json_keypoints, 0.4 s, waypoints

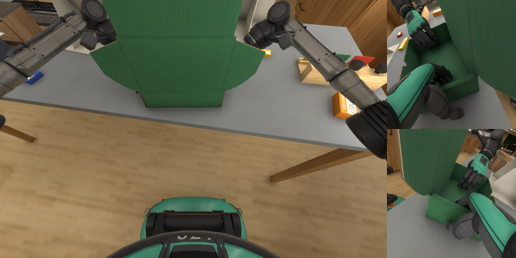R 536 -89 30, -30 14 -94, -1 99 15, 5, tips 16 39 123, 21 59 126, 4 60 124, -12 60 121, -28 60 109. L 532 141 23, -27 1 -96, -6 100 3, 73, tips 15 -3 124, 21 -91 125, 4 -91 125, -13 -91 122, -28 -92 108. Base. Head 0 47. Camera 186 0 395, 47 0 -88, 0 -100 0
{"right": {"points": [572.3, -106.4, 142.9, 536.4, -101.8, 27.9, 536.2, -76.9, 31.7], "thumb": [15.9, 39.1, 122.6], "index": [21.3, 58.9, 125.8], "middle": [3.7, 59.8, 123.7], "ring": [-12.3, 59.8, 120.8], "little": [-28.2, 60.0, 108.9]}, "left": {"points": [564.1, 140.2, 138.0, 528.9, 187.9, 23.8, 534.3, 95.1, 21.2], "thumb": [14.8, -2.8, 124.2], "index": [20.8, -90.7, 125.4], "middle": [3.8, -91.0, 125.3], "ring": [-12.6, -91.5, 121.5], "little": [-27.6, -92.4, 108.1]}, "base": [0.0, 0.0, 0.000], "head": [0.001, 0.819]}

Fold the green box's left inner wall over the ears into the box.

{"right": {"points": [577.3, -110.6, 131.2, 538.4, -99.2, 17.8, 538.2, -79.5, 21.7], "thumb": [15.1, 44.1, 121.0], "index": [20.5, 49.6, 122.7], "middle": [4.2, 58.9, 123.2], "ring": [-12.3, 60.9, 120.8], "little": [-27.1, 59.9, 108.9]}, "left": {"points": [566.1, 139.1, 117.9, 526.5, 190.3, 6.8, 531.3, 97.9, 1.1], "thumb": [15.2, -2.1, 124.2], "index": [20.9, -91.0, 125.4], "middle": [3.7, -90.8, 125.3], "ring": [-17.4, -95.5, 123.4], "little": [-27.5, -92.3, 107.6]}, "base": [0.0, -0.1, 0.000], "head": [0.003, 0.818]}
